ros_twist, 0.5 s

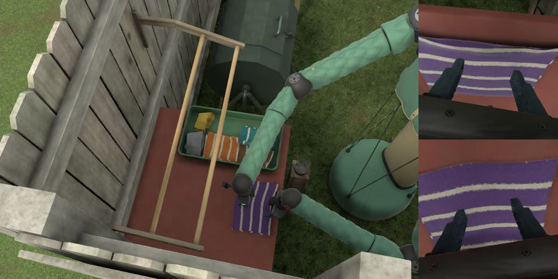R 912 154 65, -9 2 -100, -30 -96 1, 62. L 819 222 55, 33 -14 -93, 53 85 6, 66. Base. Camera 1044 626 1820, -2 -42 -91, -97 21 -8

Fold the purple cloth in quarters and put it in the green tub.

right_twist: {linear: {x: 0.020, y: 0.015, z: -0.020}, angular: {x: 0.05, y: 0.09, z: -0.20}}
right_gripper: {position: 0.065}
left_twist: {linear: {x: -0.006, y: -0.020, z: -0.015}, angular: {x: -0.09, y: 0.07, z: 0.22}}
left_gripper: {position: 0.066}
cmd_vel: {linear: {x: 0.000, y: 0.000}, angular: {z: 0.000}}
